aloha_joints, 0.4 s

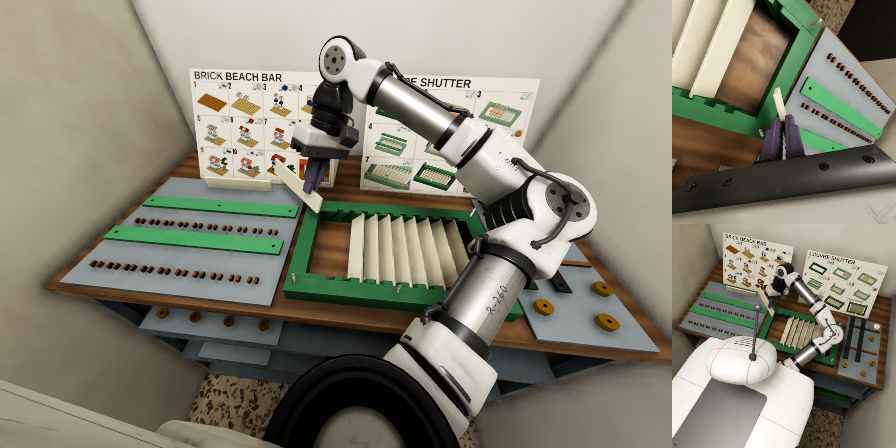R joints 39 104 -68 101 131 -101 23, 621 158 946, -30 23 -93, -71 59 38, 6. Torso joints 448. Base. Camera 249 18 1240, 68 16 -72, 22 -97 0
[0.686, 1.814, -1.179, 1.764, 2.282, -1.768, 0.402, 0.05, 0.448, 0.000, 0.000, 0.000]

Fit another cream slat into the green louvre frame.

[1.115, 1.677, -1.070, 2.070, 2.434, -1.558, 0.732, 0.00, 0.446, 0.000, 0.000, 0.000]
